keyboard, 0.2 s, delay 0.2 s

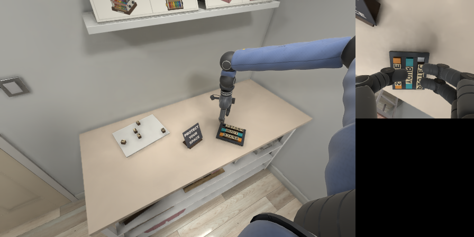R 280 690 709, 12 99 0, 41 -5 91, 24, tips 0 -24 159, 15 23 161, -15 22 160. Camera 810, 0 70 71, 100 0 0

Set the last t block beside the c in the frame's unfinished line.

> a48 r18 s9 q8
